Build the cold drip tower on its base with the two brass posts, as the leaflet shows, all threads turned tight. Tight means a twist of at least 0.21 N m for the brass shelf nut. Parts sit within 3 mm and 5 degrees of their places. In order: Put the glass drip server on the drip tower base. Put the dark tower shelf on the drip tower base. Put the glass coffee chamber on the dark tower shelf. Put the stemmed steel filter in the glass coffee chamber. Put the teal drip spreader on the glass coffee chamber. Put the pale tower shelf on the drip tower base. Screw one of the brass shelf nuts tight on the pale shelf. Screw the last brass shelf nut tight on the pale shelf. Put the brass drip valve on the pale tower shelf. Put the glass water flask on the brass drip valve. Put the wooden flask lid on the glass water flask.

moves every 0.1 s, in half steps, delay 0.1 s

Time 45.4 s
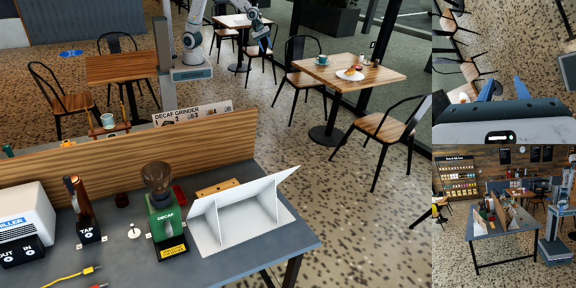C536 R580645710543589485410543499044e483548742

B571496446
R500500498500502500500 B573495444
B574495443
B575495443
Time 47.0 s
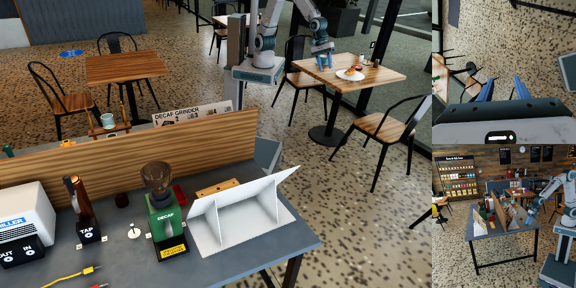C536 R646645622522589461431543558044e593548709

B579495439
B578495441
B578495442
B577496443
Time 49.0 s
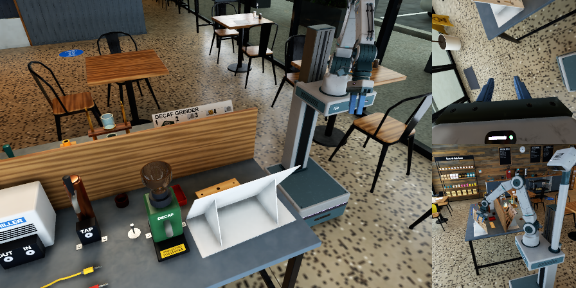C536 R636645503489589456489543590044e657548603

B538499471
R500500500 B534499475
B530500478
B527500480
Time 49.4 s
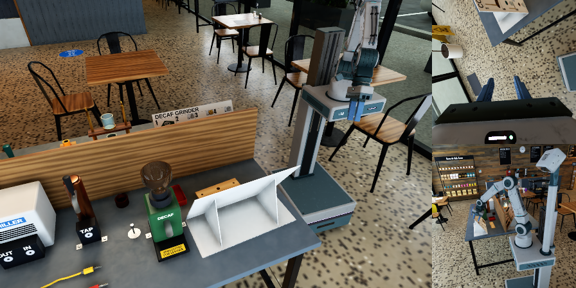C536 R630645491486589457497543590044e659548588

B524500482
B520500483
R502500500500498500500 B517500486
B513500488
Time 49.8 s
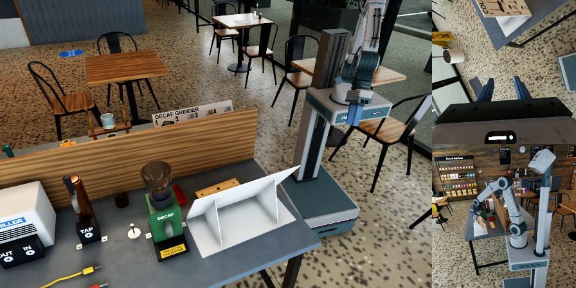C536 R626645483483589458501543590044e660548579

B510500490
B506500494
hold
B504500498
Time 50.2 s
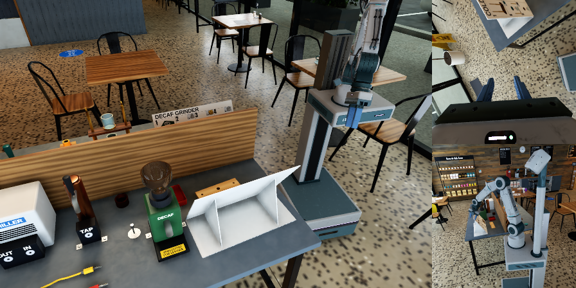C536 R624645480483589458503543590044e660548575

B510500497
B518500496
B525500496
B533500496
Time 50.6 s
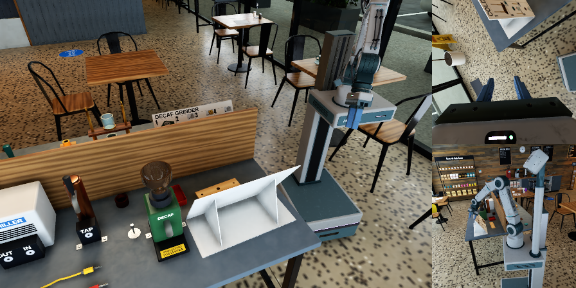C536 R623645477482589458504543590044e661548571

B540500496
B547500495
B552500493
B558500491
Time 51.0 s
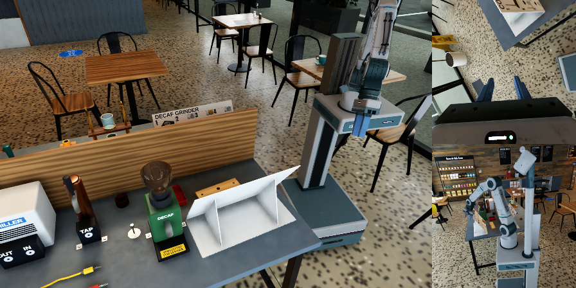C536 R625645462482589458505543590044e663548556

B563500490
B567499490
B570499489
B573499489
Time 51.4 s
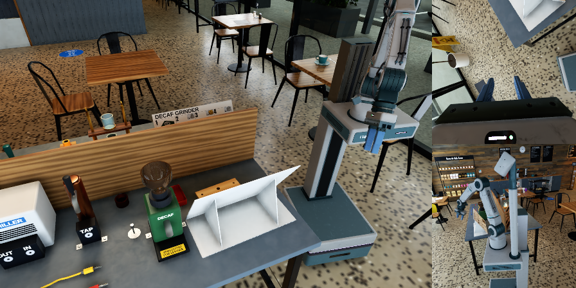C536 R626645439481589459507543590044e667548532

B575499490
B577499489
B577499489
B576499489
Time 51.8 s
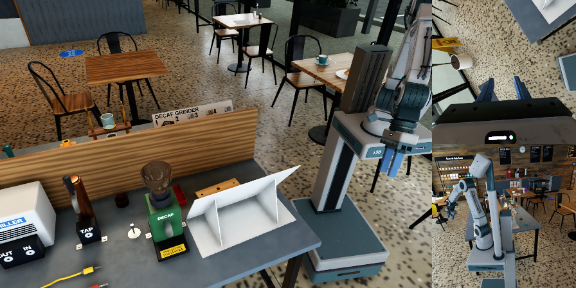C536 R626645410479589460510543590044e670548502

B575499489
B573499489
B571500490
B567500490
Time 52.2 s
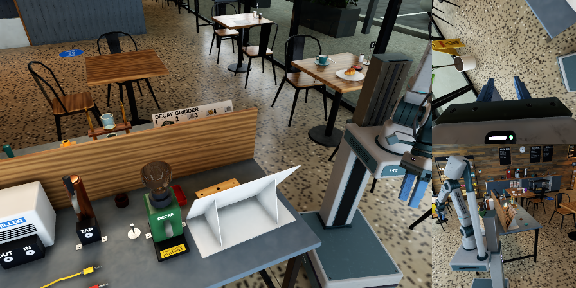C536 R626645382478589460513543589044e673548472

B563500491
B558499490
B553500491
B546500493
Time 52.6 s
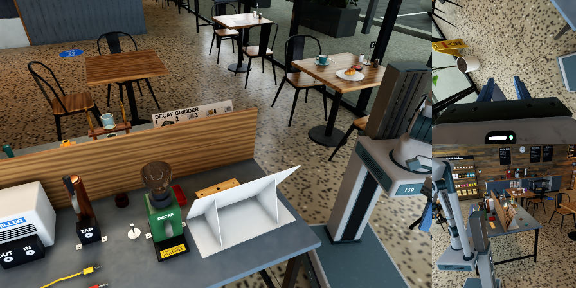C536 R625645357477589461515543589044e674548446

B540500495
B533500494
B526500495
B518500497
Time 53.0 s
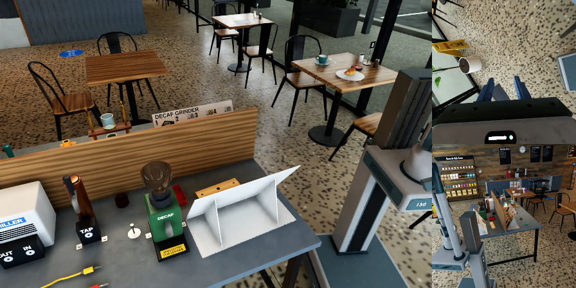C536 R624645341476589462517543589044e675548429

B511500498
B505500498
B504500495
B509500489
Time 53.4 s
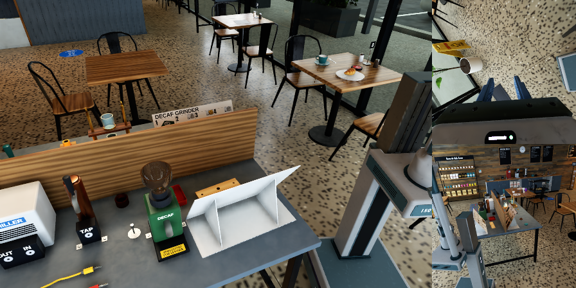C536 R624645336476589462518543589044e675548424

B516500481
B522499473
R498500500 B527499467
B533499462
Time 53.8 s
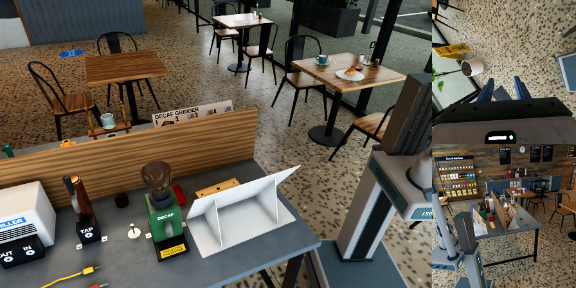C536 R618645334474589463522543588044e674548419

R498500500 B539498457
B544498450
R498502498500502500500 B549497444
B553497440
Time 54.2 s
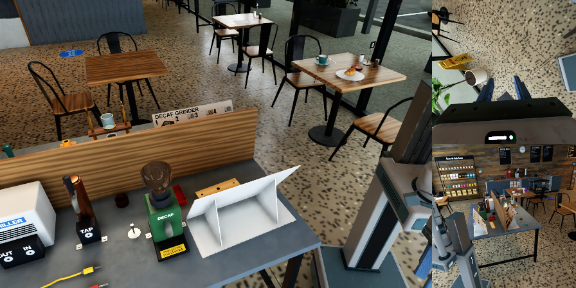C536 R602645329470589466532543584044e668548407

B557496434
B561496430
R498500502 B565495426
B568495423
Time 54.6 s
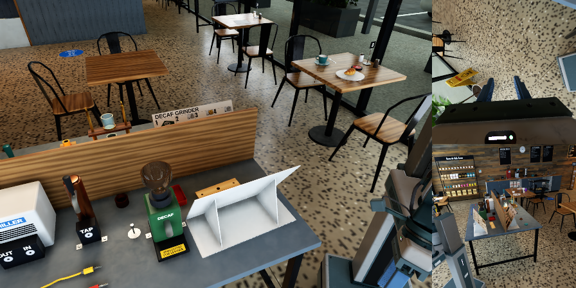C536 R579645325464589473548543576044e658548389

B571495419
B573494417
B575494413
B576493412
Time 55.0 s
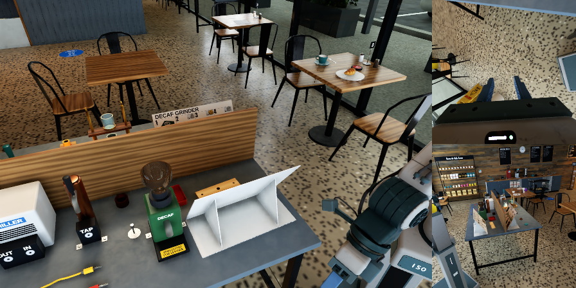C536 R549645326459589482564543563044e641548370

B577493413
B578493411
B578493413
B577493412
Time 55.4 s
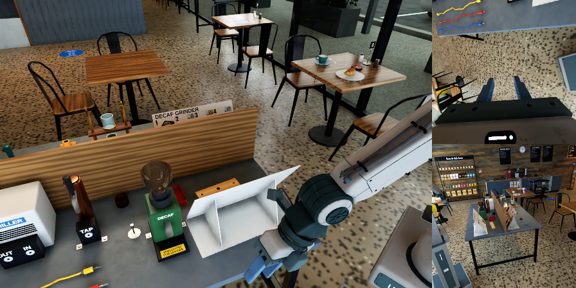C536 R517645335455589493578543545044e617548354

B576493413
B575493415
B574494417
B571494420
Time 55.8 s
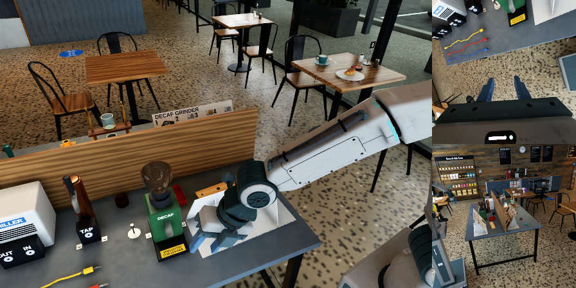C536 R488645352455589504587543524044e590548345

B568494423
B565495426
R500500502 B562495432
B558496436
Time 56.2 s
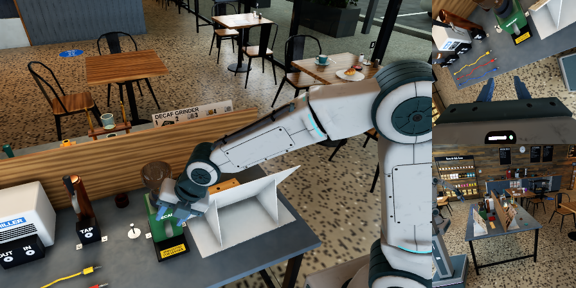C536 R467645373457589515590543503044e564548343

B554496440
B549497447
B544497453
R500500498 B539498460
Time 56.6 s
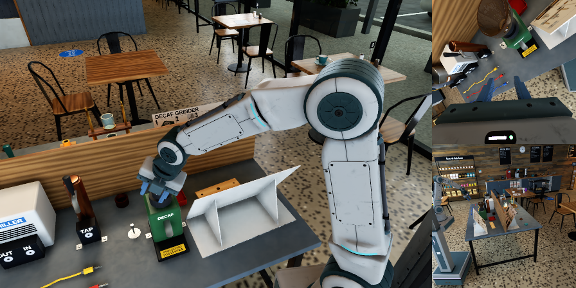C536 R454645393461589522589543486044e544548346

B534498466
B528499473
B522499479
B517499486
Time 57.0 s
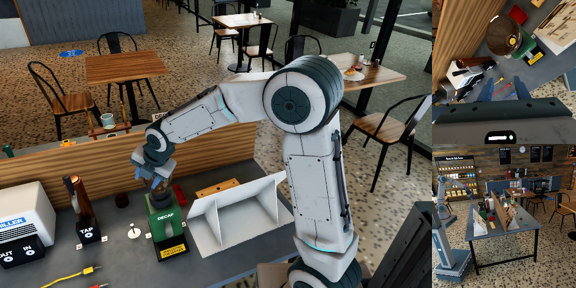C536 R447645407464589527587543476044e531548349

R500498498 B511499491
B505499496
R502498498500498500500
hold
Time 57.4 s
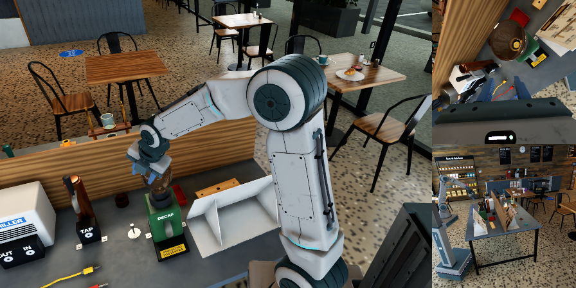C536 R444645410464589528586543473044e526548350

hold
hold
hold
R500500500
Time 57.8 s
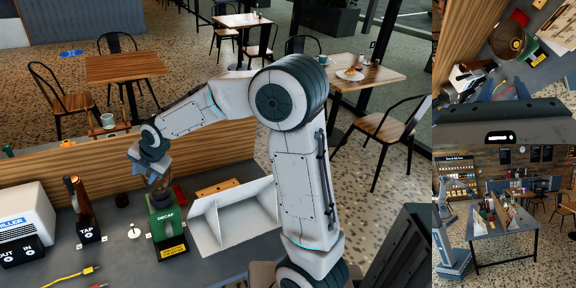C536 R444645410464589527586543474044e527548350

hold
hold
hold
R482524506502498494500 B500500500
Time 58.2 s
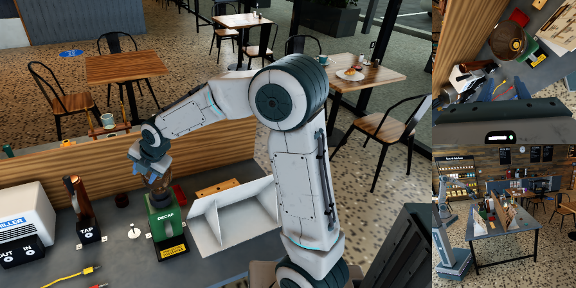C536 R445645411464589528586543474044e527548350

R462548512502498488500
R442572518502500484500
R438578520504504482500
R438582520504506482500
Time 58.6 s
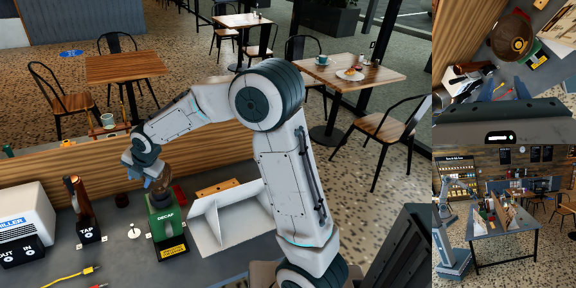C536 R438653413470591528589537475044e517552356

R438582524504504482500
R442586528502502482500
R448586528500500482500
R452588530498498484500
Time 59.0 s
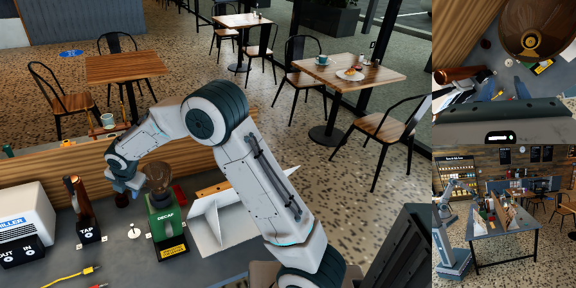C536 R425670418483594531593525473044e496564363

R456590532496496486500
R464594534494496486500
R474596534494496484500
R492598530492498484500
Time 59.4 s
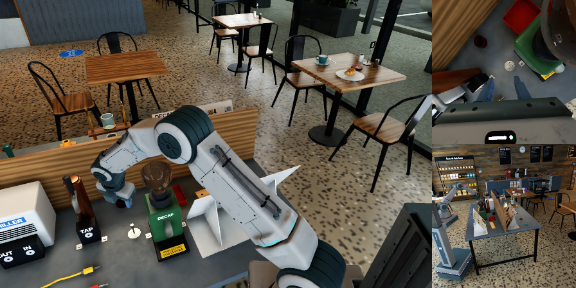C536 R416689424494596528596514474044e482582371

R510598526492502486500
R522584520494508488500
R522566512496512492500
R514536504498510496500
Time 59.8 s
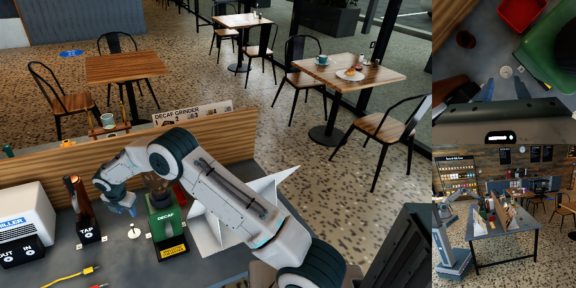C536 R417709430505597523596502472044e475600379

R508514502
R502500500
hold
hold
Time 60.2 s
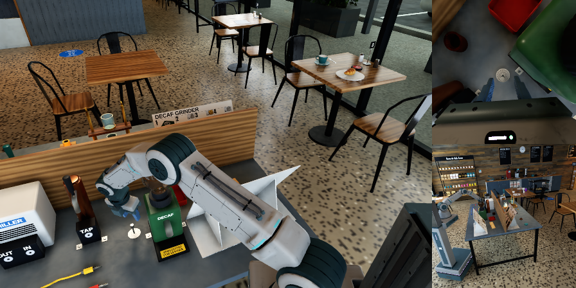C536 R419713430508597522595500468044e473603380

hold
R496522500
R492542498
R492550498
R494542500
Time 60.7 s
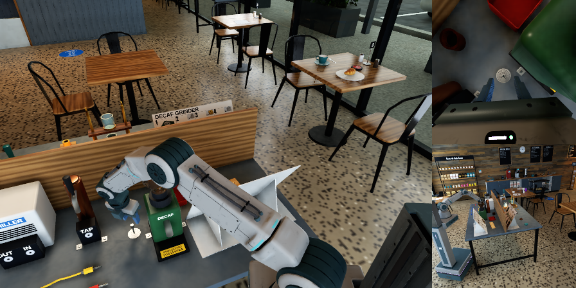C536 R418719430508597522595500468044e472606380

R498540500
R498536500
R500524500
R500508500
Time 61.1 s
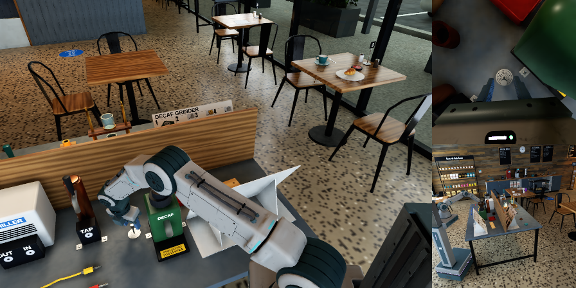C536 R417727430508597522595500468044e470613381

hold
R500500500498500500460
R500500500498500500460
R502500500500500500460
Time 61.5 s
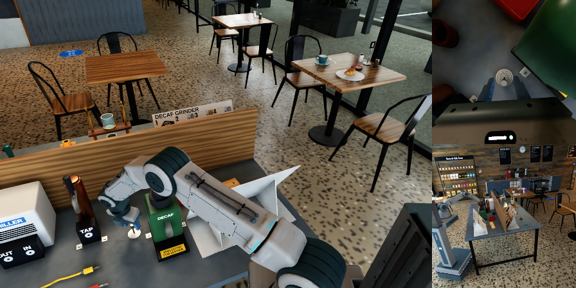C536 R417727430508597521595499468026e470614381

R500500498500500500488
hold
hold
hold
R500478498500496500500
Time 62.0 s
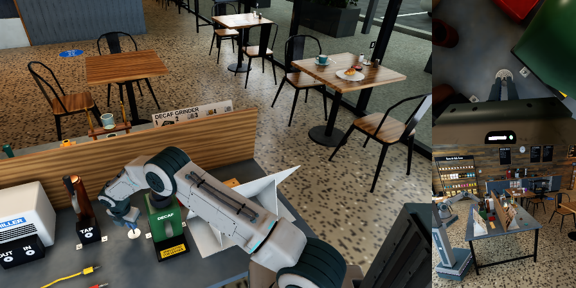C536 R417727430508597521595499468011e470614382

R498454490500494500500
R492428474500488500500
R488416456500484500500
R490408448500484500500
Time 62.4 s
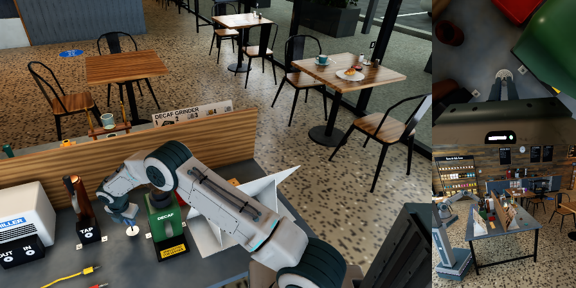C536 R417719428507597521596500472011e472607380

R502406446500486500500
R520404452500490498500
R534404458500494498500
R548408464
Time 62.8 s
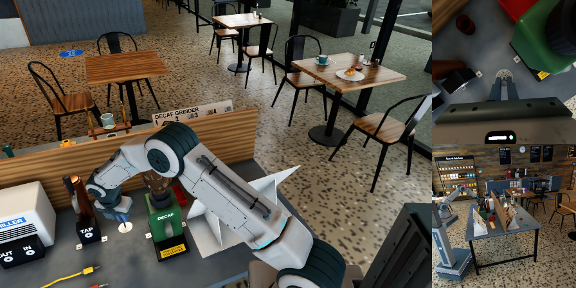C536 R417700417504597522598500482011e477589373

R556412468
R562414472
R566414474
R570416478
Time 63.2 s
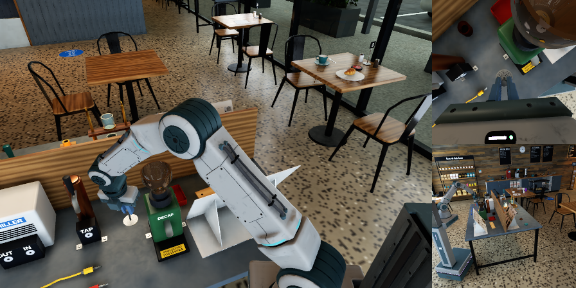C536 R428682411504597523599500483011e489572366

R574418482
R576420486
R576420490500498500500
R580424500500492500500
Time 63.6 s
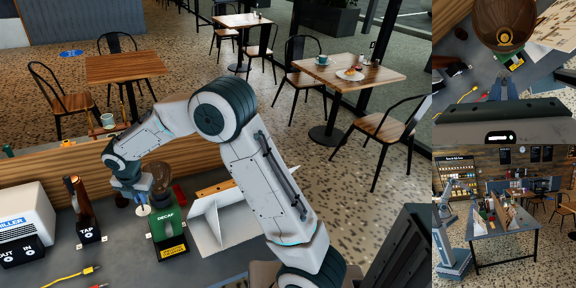C536 R443665407504597523599500483011e504558359

R582430514498484500500
R578448534498474498500
R570466550500468498500
R560480554500470498500
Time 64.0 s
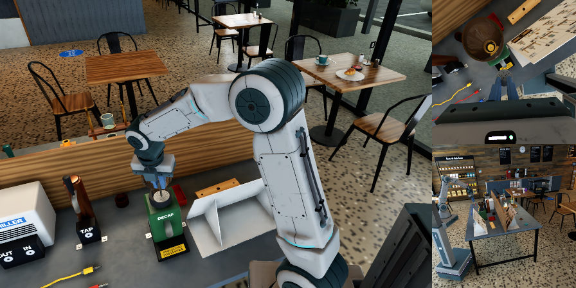C536 R459651409502597522600500494011e521550353

R548484548500476500500
R530492530500486500500
R512498512502494500500
hold
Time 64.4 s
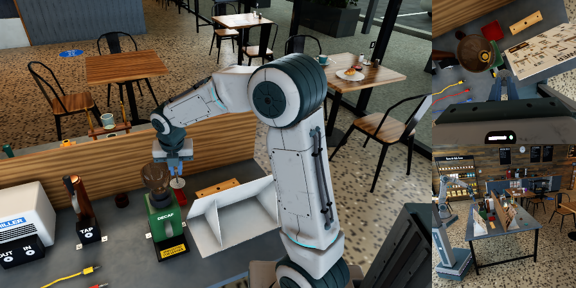C536 R469648418498598522599499511011e527548354

hold
hold
B497500503
B492500509
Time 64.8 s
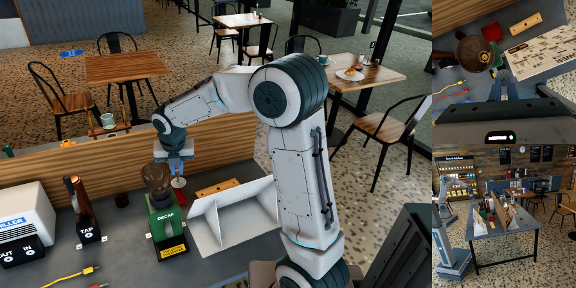C536 R469648419498597523599499512011e527548353

B486500516
B481500522
R500498498 B475499528
B469499535
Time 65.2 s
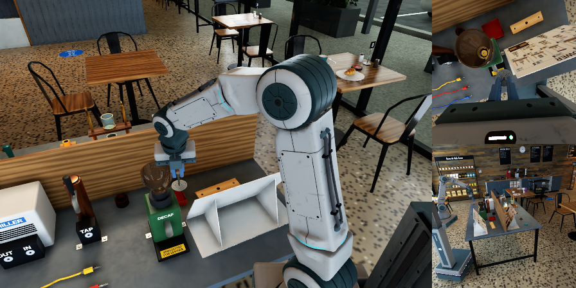C536 R470648415497597523599499516011e531548352

B464499540
B459499545
R500500500 B454498552
B449497559
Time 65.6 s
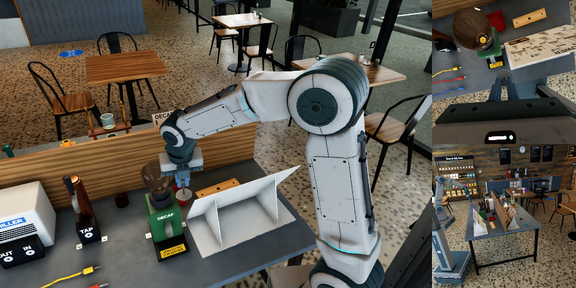C536 R476648404495597522596499527011e543548348

B445497564
R500500500 B441496567
B437496571
B433495576
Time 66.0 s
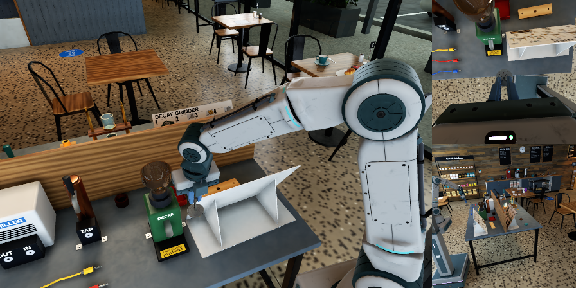C536 R486648388491597521590499544011e562548345

B430495578
R500500500498498500500 B428495582
R500500500 B426494584
B425494587
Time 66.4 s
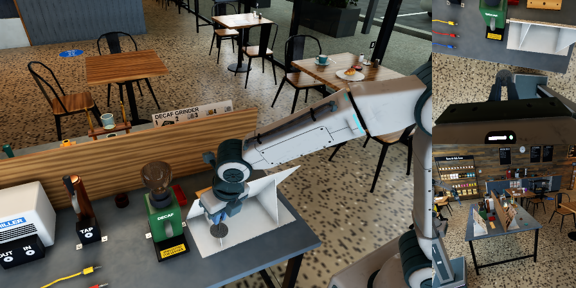C536 R503648371486597518578499563011e587548347

B423493589
B422493588
B421493589
B421493588
